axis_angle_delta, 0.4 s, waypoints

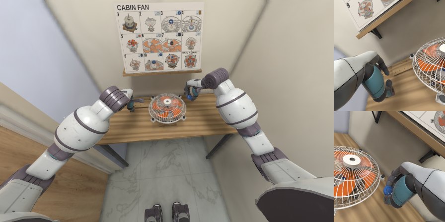R 682 -218 198, 5 1 -100, 93 37 5, 31, tips 22 32 153, 34 83 154, 9 83 154. L 616 164 215, 14 0 -99, -98 -13 -14, 7, tips 24 -39 133, 26 -78 135, 9 -55 93. Base. Head -5 51. Camera 141 -7 732, 62 -6 -78, -9 -100 0

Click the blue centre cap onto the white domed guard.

right position: -3.5 8.0 3.9; rotation: 0.03 0.04 1.00 7.0; gripper: 1.6; thumb: 0.2 1.4 -0.3; index: -0.1 -0.6 -0.1; middle: 0.0 -0.7 -0.2
left position: 0.0 0.0 0.0; gripper: 0.7; thumb: 0.0 0.0 0.0; index: 0.0 0.0 0.1; middle: 0.0 0.0 0.0
base: 0.0 0.0 0.0
head: 0.1 0.0
